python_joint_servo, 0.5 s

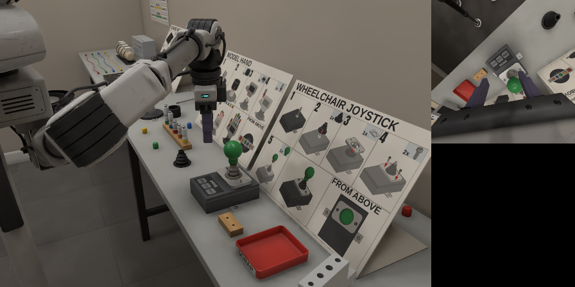R joints 95 111 -65 120 121 -99 69, 555 -165 191, 0 0 -100, 59 81 0, 64. Torso joints 514. Base. Camera 124 -840 541, 50 75 -43, 82 -57 -4
arm.servo_j([1.656, 1.940, -1.130, 2.101, 2.120, -1.734, 1.203])
arm.gripper.move(0.064)
torso.move(0.514)
base.move(0.000, 0.000, 0.000)

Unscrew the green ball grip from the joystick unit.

arm.servo_j([1.559, 1.951, -1.182, 1.969, 2.085, -1.753, 2.244])
torso.move(0.515)
